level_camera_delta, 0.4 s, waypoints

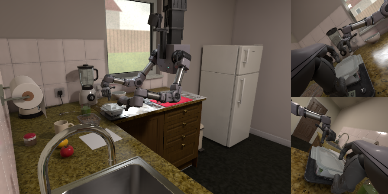R -311 470 1585, 20 82 -54, 15 -57 -81, 25, tips 16 19 108, 23 74 110, 5 43 75, -11 40 66, -27 38 59. L -176 469 1402, -38 78 50, 56 63 -54, 25, tips 15 -19 108, 23 -75 110, 5 -44 74, -11 -40 66, -27 -38 60. Base. Camera 570, 0 27 96, 100 0 0

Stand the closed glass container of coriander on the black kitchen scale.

R534450535500500500500t500501500i500501501m500500500r500500500l500500500 L546450519501500500501t500499500i500499501m500500500r500500500l500500501 B499500500
